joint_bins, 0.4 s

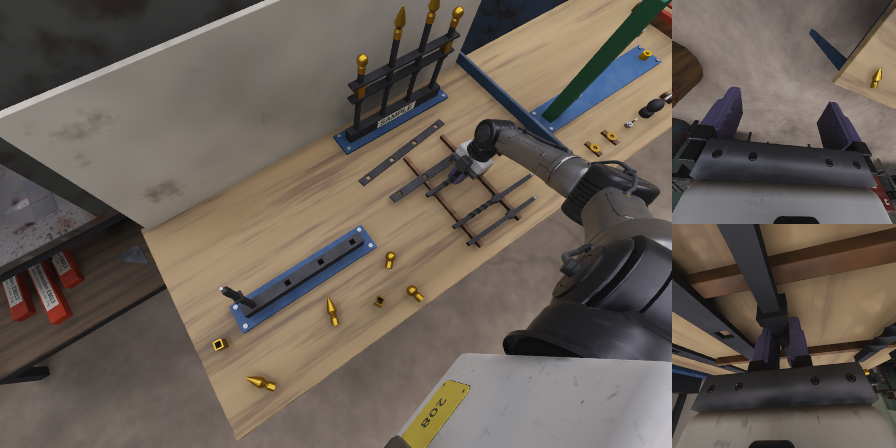R joints -8 54 -6 58 82 -65 -113, 283 -638 21, 6 27 -96, -98 20 0, 15. L joints -23 59 18 126 62 -100 23, 304 461 273, 0 0 -100, 0 -100 0, 94. Torso joints 507. Base. Head -45 69. Camera 200 -39 850, 26 -26 -93, -71 -71 0

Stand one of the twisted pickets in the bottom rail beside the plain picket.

107 142 140 156 135 125 144 0 128 128 128 128 128 128 128 255 128 128 128 128 128 128
